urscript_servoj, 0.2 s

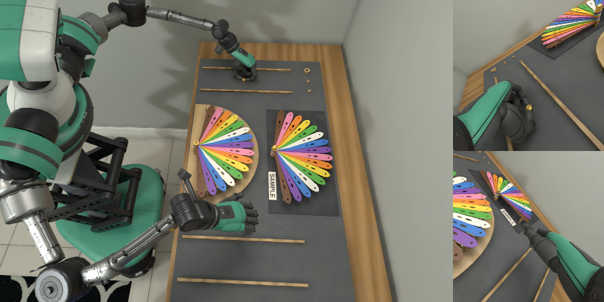R joints 61 55 -31 102 65 -80 9, 585 -275 926, -1 0 -100, 94 35 -1, 0, tips 65 96 80, 23 80 105, 4 84 111, -14 79 106, -32 69 91. L joints 74 66 -68 81 91 -46 3, 619 355 806, -3 -22 -97, -99 17 -1, 3, tips 17 -33 106, 19 -59 108, 6 -44 67, -10 -41 60, -21 -40 55. Torso joints 177. Base. Camera 595 -570 1768, -3 52 -85, 100 4 -1
servoj([1.0596, 0.9652, -0.5400, 1.7773, 1.1357, -1.3893, 0.1604]) # right
rq_move(255) # right
set_thumb([0.065, 0.096, 0.080]) # right
set_index([0.023, 0.080, 0.105]) # right
set_middle([0.004, 0.084, 0.111]) # right
set_ring([-0.014, 0.079, 0.106]) # right
set_little([-0.032, 0.069, 0.091]) # right
servoj([1.2872, 1.1576, -1.1859, 1.4208, 1.5885, -0.8034, 0.0486]) # left
rq_move(248) # left
set_thumb([0.017, -0.033, 0.106]) # left
set_index([0.019, -0.059, 0.108]) # left
set_middle([0.006, -0.044, 0.067]) # left
set_ring([-0.010, -0.041, 0.060]) # left
set_little([-0.021, -0.040, 0.055]) # left
set_torso([0.177])
set_base([0.000, 0.000, 0.0000])

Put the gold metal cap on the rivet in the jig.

set_ring([-0.013, 0.079, 0.106]) # right
servoj([1.2924, 1.1593, -1.1832, 1.4235, 1.5879, -0.8109, 0.0515]) # left
rq_move(254) # left
set_thumb([0.018, -0.034, 0.105]) # left
set_index([0.019, -0.055, 0.106]) # left
set_little([-0.021, -0.040, 0.054]) # left
